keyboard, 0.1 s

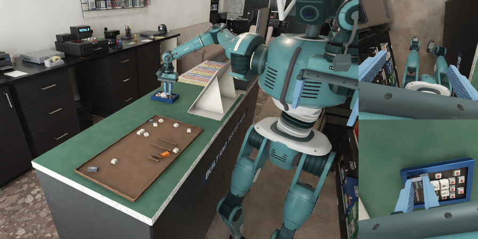R -55 524 1307, 0 100 -1, -94 0 34, 17. L 340 238 495, 0 100 0, -72 0 70, 110. Base. Camera 1440, 1 48 88, 100 -2 0

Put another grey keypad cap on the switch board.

R> d5 f1 w21 e1 x9
